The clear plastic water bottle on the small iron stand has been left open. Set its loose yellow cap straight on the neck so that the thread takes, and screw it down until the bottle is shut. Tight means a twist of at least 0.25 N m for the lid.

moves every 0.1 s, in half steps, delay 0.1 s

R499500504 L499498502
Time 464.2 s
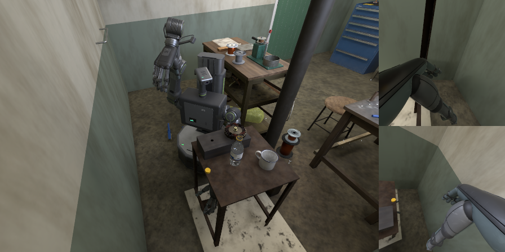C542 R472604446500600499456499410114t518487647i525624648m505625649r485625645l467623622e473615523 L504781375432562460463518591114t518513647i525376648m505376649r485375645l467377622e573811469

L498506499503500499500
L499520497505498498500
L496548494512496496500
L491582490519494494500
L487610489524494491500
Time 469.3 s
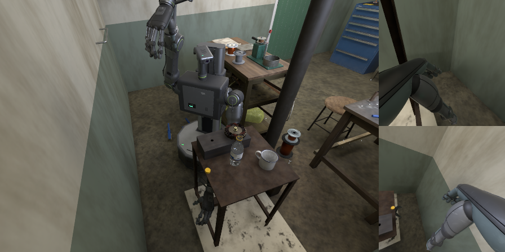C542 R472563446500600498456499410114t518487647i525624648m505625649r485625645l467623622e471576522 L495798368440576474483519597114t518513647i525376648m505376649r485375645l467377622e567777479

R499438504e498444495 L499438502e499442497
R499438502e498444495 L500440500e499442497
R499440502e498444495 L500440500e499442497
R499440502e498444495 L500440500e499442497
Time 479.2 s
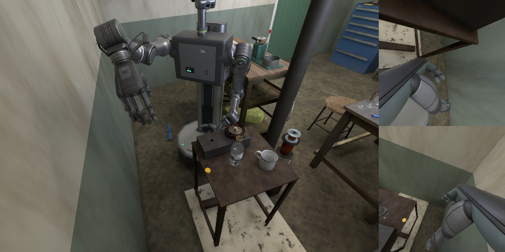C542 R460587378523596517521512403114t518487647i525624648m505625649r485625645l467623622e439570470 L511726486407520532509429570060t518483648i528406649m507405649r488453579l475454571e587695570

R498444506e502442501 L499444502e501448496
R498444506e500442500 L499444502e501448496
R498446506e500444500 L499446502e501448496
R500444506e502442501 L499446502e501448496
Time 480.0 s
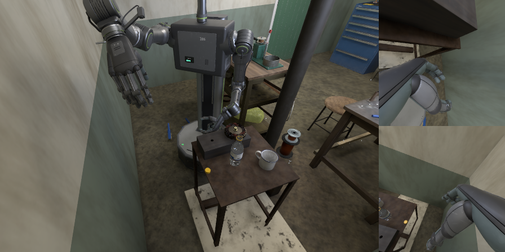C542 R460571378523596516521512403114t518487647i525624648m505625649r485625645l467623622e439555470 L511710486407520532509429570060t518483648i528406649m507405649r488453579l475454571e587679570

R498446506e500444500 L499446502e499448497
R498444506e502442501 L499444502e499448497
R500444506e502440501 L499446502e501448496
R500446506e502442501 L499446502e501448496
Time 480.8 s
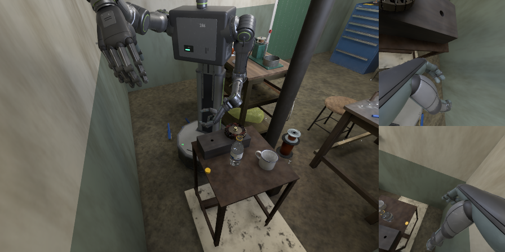C542 R460553378523596517521512403114t518487647i525624648m505625649r485625645l467623622e439537469 L511692485407520532509429570060t518483648i528406649m507405649r488453579l475454571e587661570

R498450506e498450499 L499452502e499448496
R498458506e497462497 L499460502e499448496
R501468504e499470497 L499466502e499458496
R501476504e500476500 L499474502e499472497
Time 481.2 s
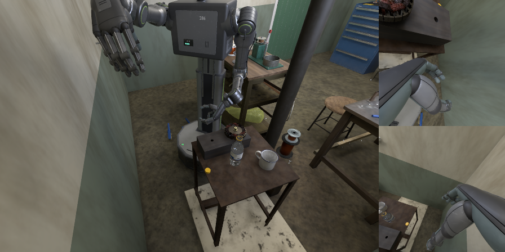C542 R460545378523596516521512403114t518487647i525624648m505625649r485625645l467623622e439530469 L511684485407520532509429570060t518483648i528406649m507405649r488453579l475454571e587652570

R500484506 L499484504e499486497
hold
hold
R498496506 L499496502
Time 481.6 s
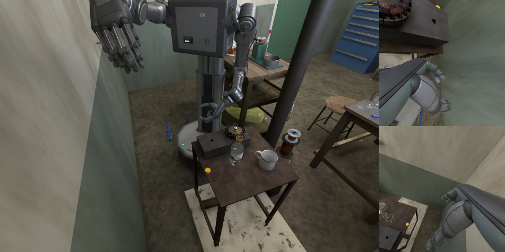C542 R461543378523596516521512403114t518487647i525624648m505625649r485625645l467623622e438528469 L511682486407520532509429570060t518483648i528406649m507405649r488453579l475454571e587648570

hold
hold
E499501
E490517
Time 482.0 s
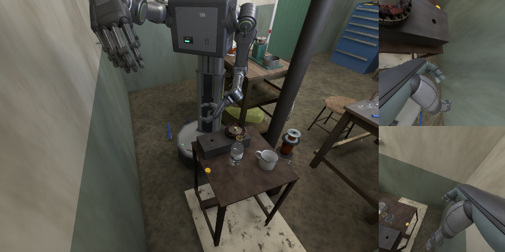C542 R460543378523596516521512403114t518487647i525624648m505625649r485625645l467623622e439527469 L511682485407520532509429570060t518483648i528406649m507405649r488453579l475454571e587648570

E474545
E456576
E445594
E446592
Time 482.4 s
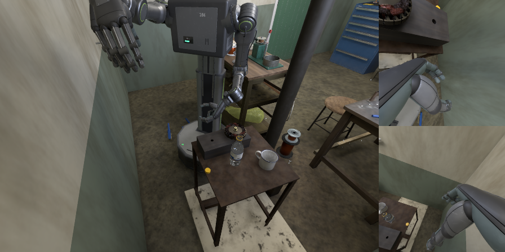C542 R460543378523596516521512403114t518487647i525624648m505625649r485625645l467623622e439527469 L511682485407520532509429570060t518483648i528406649m507405649r488453579l475454571e587648570

E460567
hold
hold
hold
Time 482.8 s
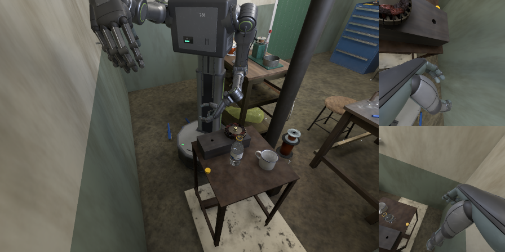C542 R460543378523596516521512403114t518487647i525624648m505625649r485625645l467623622e439527469 L511682485407520532509429570060t518483648i528406649m507405649r488453579l475454571e587648570

hold
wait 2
R500500506500498500500 L498496502498500500500
R502516504498492500500t500503501i500496501m500496500r500496500l500497501 L492492492494502498500t500496500i500504500m500504500
R504538502496482500500t500505501i500495501m500493500r500495500l500497502 L485484479486506496500t500495500i500505500m500505500
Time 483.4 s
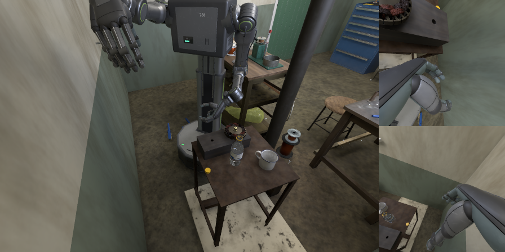C542 R461543378522596517522511403114t518488647i525623649m505624649r485624645l467622623e439528469 L510681485407520532509429570059t518483648i528407649m507406649r488453579l475454571e587648570

R508582498492466500500i500495501m500495500r500495500l500496502 L470470453472514489500t500495500m500505500
R512620496488452500500t500505500i500496500m500495500r500495500l500495503 L456458428461522483500t500496500i500504500m500505500
R514648496488448500500t500505500i500496500m500496500r500495500 L451452408455526474500t500501500i501500500m500501500
R516658501488450496500t500502500i500499500m500499500l500499500 L453454400453526468500t500493499i500504499m500504499r500499499l500500499
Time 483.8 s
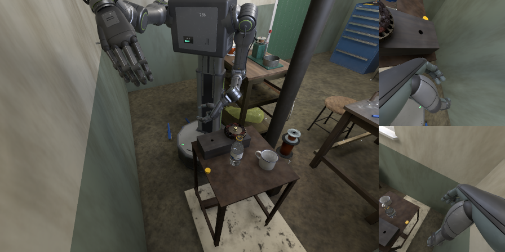C542 R462557377519597516541507409106t518494648i525617650m505618649r485618645l467617625e438536468 L506677477412531536511441580048t518478648i528412649m507412649r488453579l475454571e583652564

R518660507492460492500t500508501i500497500m500498500l500499500 L461456397457522465500t500499500i500501500m500501500r500499500l499500500
R518660515496468488500t500501500i500500499 L468460395461516461500t500498500l500500501
R517660521501480482500t500504501i500499500l500502499 L476466393465508461500t500490499i500505500m500505499r500500498l500500499
R513658524507490478500t500497500 L482474389469502463500t499500500i500501500m500500501r500501500l501500500
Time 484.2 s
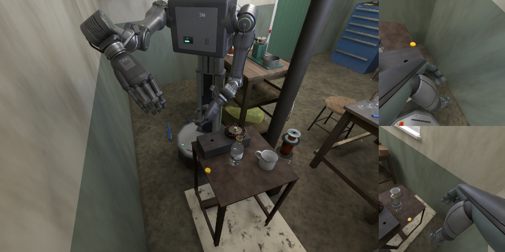C542 R465588378520596517562501421099t518499649i525615649m505615649r485616645l468612628e437560468 L499671457427560534511461591042t518474648i528414649m507414649r488452578l474454571e571660538

R513660530515500472500 L486482389475494465500t500501500m500499500
R513660536519508469500t500498499 L490490388477486467500r500500501
R513660540525516467500 L494498390479480469500i500498500
R513658544527522465500 L496504390481476471500i500499500
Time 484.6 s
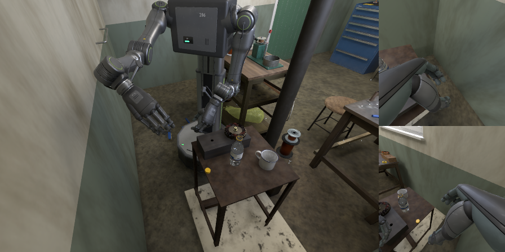C542 R468612382534591524561498421100t518497648i525615650m505615649r485616645l468613627e436574470 L498670440438575523502472596043t518475648i528414649m507413649r488452579l475454571e565661525

R512656548529524465500 L500512390483474473500
R512658550527528465500 L502518392483474475500
R512658552527530467500 L504526392483472475500
R512654552525532469500 L505532398485472475500
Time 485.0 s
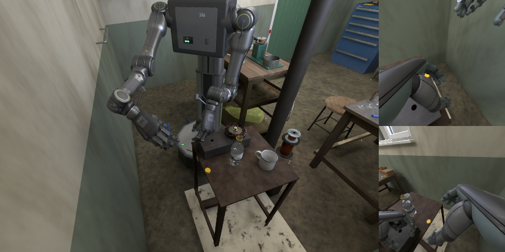C542 R471638389556577531549500413100t518497648i525615650m505615649r485616645l468613627e435593477 L498673420447585508485482597044t518475648i528413649m507413649r488452579l475454571e558660513

R510628546521528475500 L507532416489476478500
R509598538517524481500 L508528436491482482500
R505562526510516486500 L505518460494488488500
R505534518506510492500 L505512478496492492500
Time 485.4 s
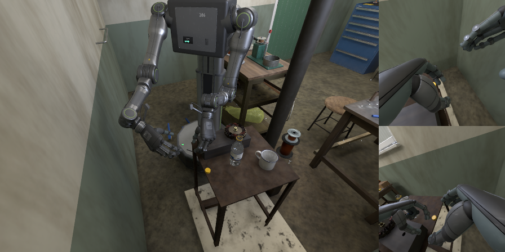C542 R474659396571564530535505406100t518497648i525615650m505615649r485616645l468613627e435609485 L499678405457590496471490595044t518475648i528413649m507413649r488452579l475454571e554659504

R502514512
hold
hold
hold
